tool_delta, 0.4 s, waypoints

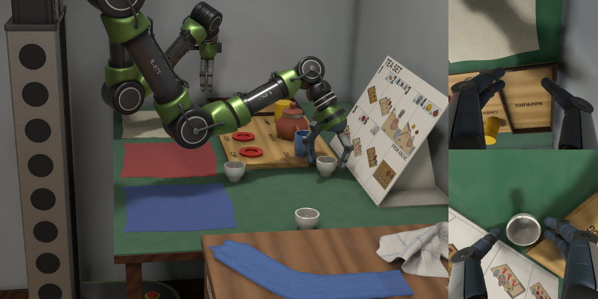R 282 722 1799, 0 100 0, -83 0 56, 67, tips 0 -42 145, 12 42 147, -12 42 147. L -40 659 2288, 0 100 0, 8 0 100, 59, tips 0 39 145, 12 -38 147, -12 -38 146. Base. Camera 763, 1 36 93, 100 -2 0

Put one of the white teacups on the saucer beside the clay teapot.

R500500500500500500485t500508500i500492500m500492500 L500500500500500500501t500500500i500500500m500500500 B500500500
